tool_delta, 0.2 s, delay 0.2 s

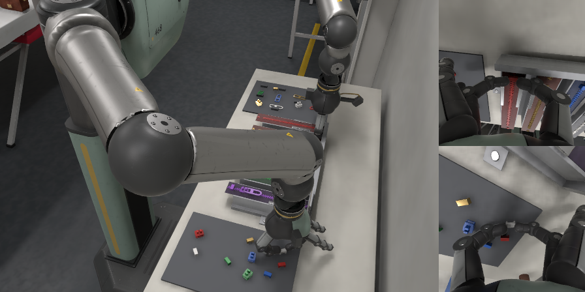R 142 747 473, 4 100 1, 97 -4 24, 10, tips 0 -16 129, 23 102 130, 0 11 131, -23 99 133. L 290 712 862, 2 100 8, -31 9 -95, 10, tips 0 16 129, 23 -95 135, 0 -11 131, -23 -90 138. Base. Camera 761, 0 67 74, 100 0 0

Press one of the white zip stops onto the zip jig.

R500501498500500500490t500503499i500490507m500496498r500499501 L501500503500500500490t500498499i500504503m500505498r500500500 B500500500
